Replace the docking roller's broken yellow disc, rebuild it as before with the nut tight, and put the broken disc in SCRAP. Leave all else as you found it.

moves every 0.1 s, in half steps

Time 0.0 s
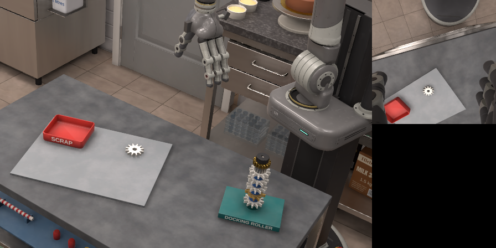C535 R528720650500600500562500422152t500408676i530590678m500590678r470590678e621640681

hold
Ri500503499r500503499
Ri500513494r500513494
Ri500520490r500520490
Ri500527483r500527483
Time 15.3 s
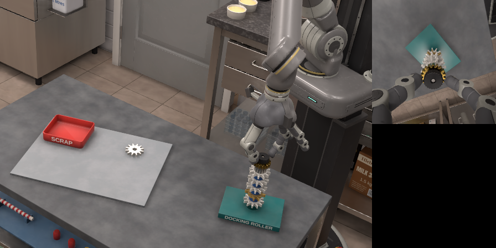C535 R572736566500600499587500549038t500468676i530615665m500530678r470618663e583623655

R500500500500582500500i500511492r500508493
R501498499500600500500r500505496
R500498500500602500500i500502498r500503497
R500500500500602500500i500503498r500505496
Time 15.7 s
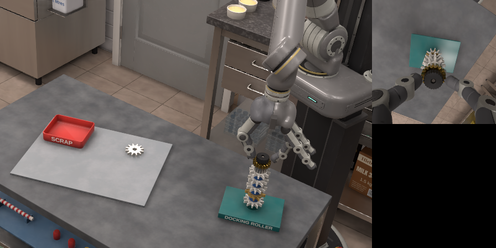C535 R571735566500600499597500476039t500468676i530622660m500530678r470621660e588621653

R500500500500602500500i500503497
R500498500500600500500i500502498r500503497
R500498500500600500500
R499500501499602499500
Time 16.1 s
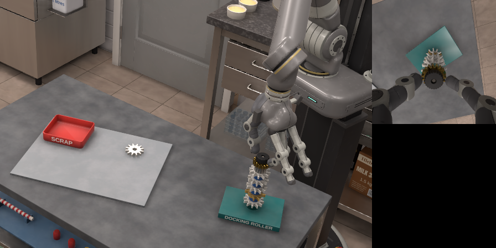C535 R572735566500600500552500415039t500468676i530625657m500530678r470625657e593619651

R500500500499602499500
R501500501500600500500
R501500501500600500500
R500500500500600500500
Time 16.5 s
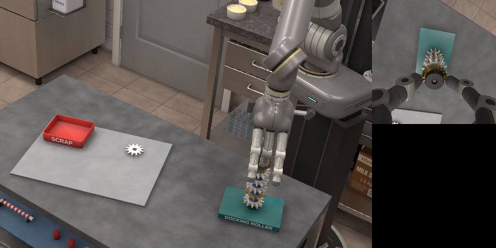C535 R572736566500600500477500403039t500468676i530625657m500530678r470625657e597618649

R500498500499600499500
R500500500499600499500
R501500501500600500500
R500500500500600500500
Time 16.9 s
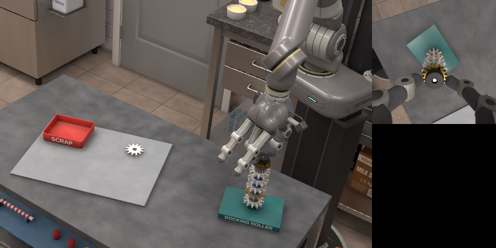C535 R572735566500600500415500447039t500468676i530625657m500530678r470625657e601618648

R500500500500600500500
R499500501500600500500e507500496
R500498500500602500500
R500498500500602500500
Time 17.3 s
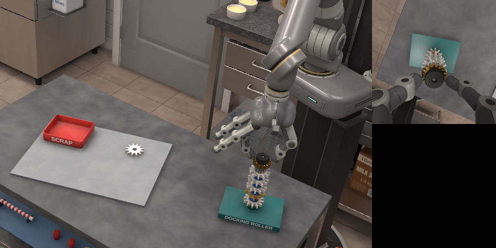C535 R571735566500600500402500522039t500468676i530625657m500530678r470625657e603618647

R501500499499600499500
R500500500499600499500
R499500501500600500500
R500500500500600500500
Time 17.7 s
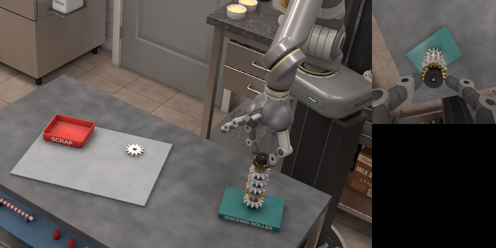C535 R572735566500600499446501584039t500468676i530625657m500530678r470625657e606617645

R501500499500600500500
R500500500500600500500
R499500501500600500500
R500500500500600500500
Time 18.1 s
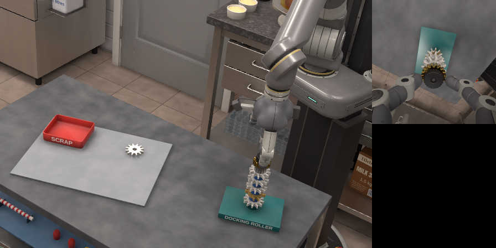C535 R571735566500600499520501598039t500468676i530625657m500530678r470625657e610617644

R500500500500580500500
R500500500500548500500
R500500500501528499500
R500500500501522499500
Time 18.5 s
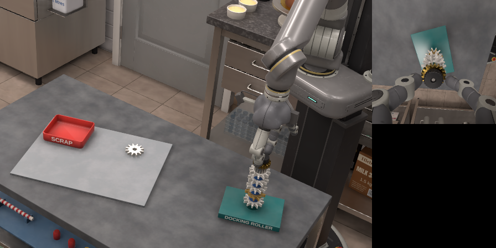C535 R572735566501600500554500584039t500468676i530625657m500530678r470625657e611618643

R500500500500522500500
R501500501500522500500e514500495
R500500503500520500500e532502485
R500500500500520500500e545506476
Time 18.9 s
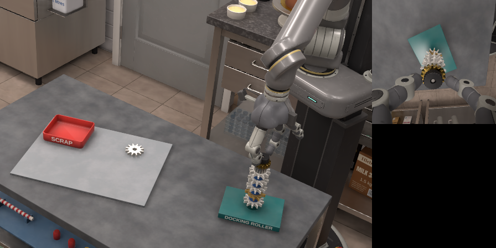C535 R572735567501600499567500574039t500468676i530625657m500530678r470625657e615618641

R501500499500522500500e548508473
R500500500501524501500e551512470
R499500501501526501500e558516466
R500500500500530500500e563522462
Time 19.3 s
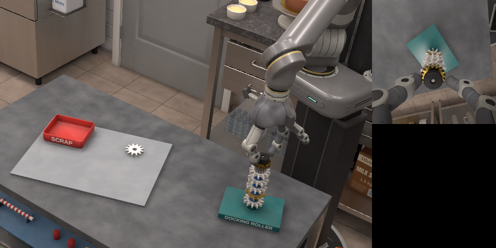C535 R572735566500600500580500560039t500468676i530625657m500530678r470625657e626620635

R500500500500532500500e564528461
R499500501500530500500e563532459
R499500501500530500500e562536458
R500502500500530500500e559542458
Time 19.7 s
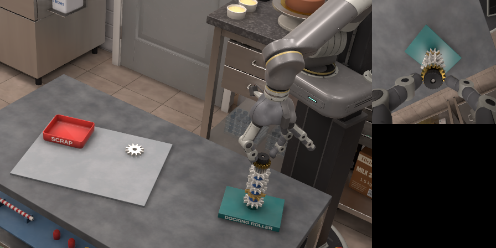C535 R572735567500600499592500539039t500468676i530625657m500530678r470625657e640627626

R500502500501534501500e561552454
R499502501501538501500e567568445
R500500500500542500500e568584439
R500500500500542500500e561598437
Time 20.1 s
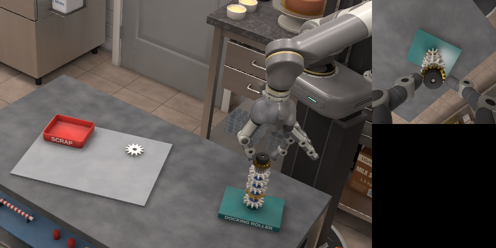C535 R572735566500600500600500509039t500468676i530625657m500530678r470625657e655642615

R499502501500542500500e550608436
R500502500500532500500e532588452
R499502501501516499500
hold
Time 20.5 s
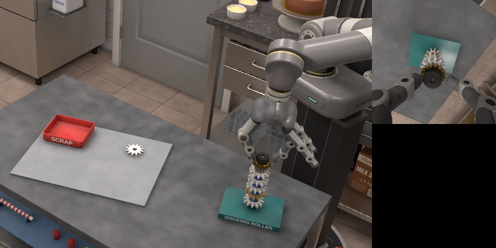C535 R572735566500600500599500490039t500468676i530625657m500530678r470625657e663659605

hold
hold
Re503510495
Rt500505500m500495500e505518490
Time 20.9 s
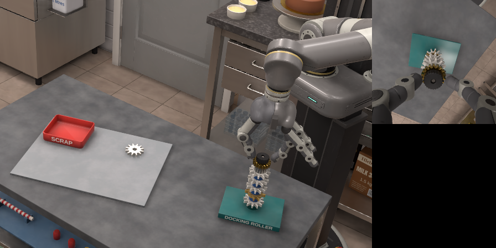C535 R572735566500600500600500490038t500468676i530625657m500530678r470625657e662659605

R500502500m500494500
R500502500t500505500
Rt500501500m500494500
Rt500502499m500496499r500499501
Rt500506498i500496504m500491497r500495504
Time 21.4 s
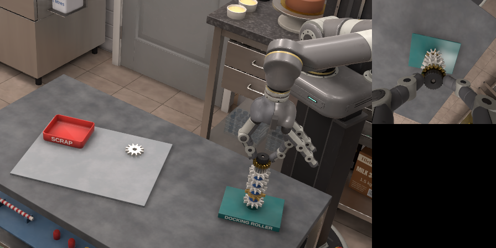C535 R572735566500600500600500490030t500471676i530624657m500525679r470624657e663661604

Rt500510497i500493506m500486495r500493506
Rt500511497i500493506m500485495r500492506
R500500500500492500500i500492506m500485495r500492506
R500500500500454500500i500492506r500492506
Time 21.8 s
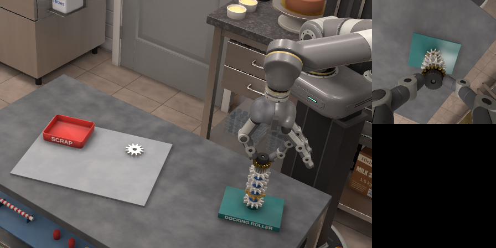C535 R572736566500600500600500497028t500473676i530615665m500524678r470615665e663660604

R500500500500414500500i500492506r500492505
R500498500499396499500i500492505r500492505
R500498500499394499500i500492505r500492505
R500500500499394501500i500494504r500492505
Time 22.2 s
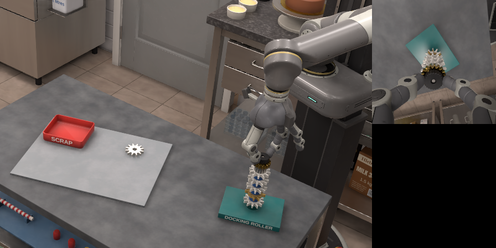C535 R571736566501600500573500568028t500473676i530606671m500524678r470605671e657647611

R500500500499394501500i500493504r500492505
R501498499500394500500i500496502r500492504
R501500499500394500500
R503500500499394501500i500498501
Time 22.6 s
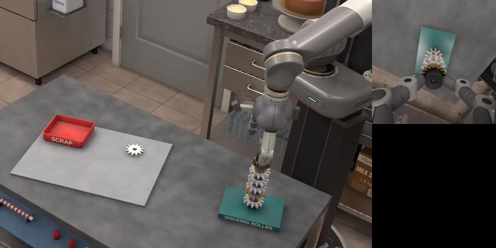C535 R571735566500600500500500600028t500473676i530601674m500524678r470596675e648634619

R503498500500394500500i500497501r500498501
R501498501500394500500
R503500500500394500500
R504500502500394500500i500497501
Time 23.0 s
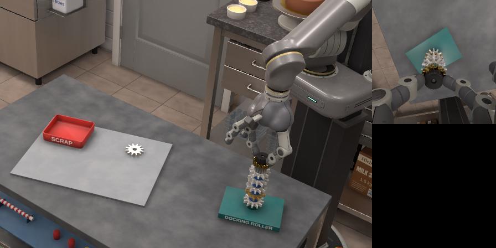C535 R571735566500600500427500568028t500473676i530597675m500524678r470595676e638626627

R501500501500394500500
R501500501500394500500
R503498503500396500500e469486520
R503500503500396500500
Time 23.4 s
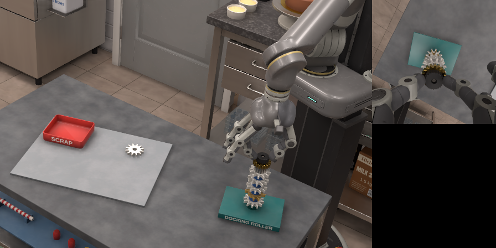C535 R571735566500600499400500493028t500473676i530595676m500525678r470595676e630622633

R501500501500394500500
R500498503501394499500
R500500503501394499500
R500500503500394500500
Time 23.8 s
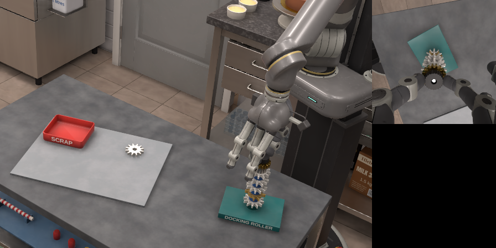C535 R572735566500600500437500422028t500473676i530595676m500525678r470595676e623620636

R500498503500394500500e484496512
R500500503500394500500
R500500503500396500500
R499498501500396500500
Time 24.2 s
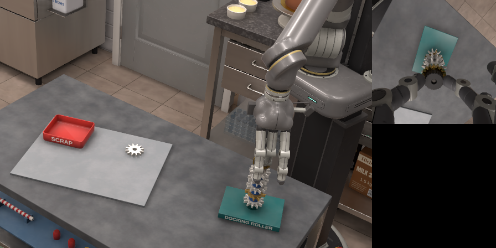C535 R572735566500600500513499401028t500473676i530595676m500525678r470595676e619619639

R499500501500398500500
R500500500500400500500
R500498500500400500500
R500498500500398500500e491498505
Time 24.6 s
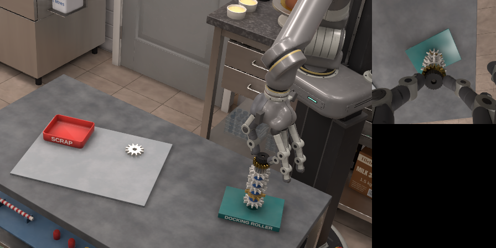C535 R572735566501600500579499438028t500473676i530595676m500525678r470595676e615618641

R500500500499398501500
R500500500499400501500
R500498500500400500500
R500498500500398500500
